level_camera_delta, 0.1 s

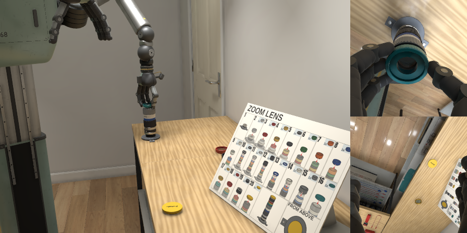R -256 15 1001, 0 100 0, 77 0 64, 126, tips 0 -75 145, 23 74 147, 0 74 147, -23 74 147. L -137 344 1654, 0 100 -1, 62 0 -78, 50, tips 0 32 145, 23 -27 146, 0 -35 147, -23 -28 146. Base. Camera 1363, -1 24 97, 100 5 0

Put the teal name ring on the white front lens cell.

R500500500 L500505500500500500485t500484496i500506499m500513498r500507499 B500500500
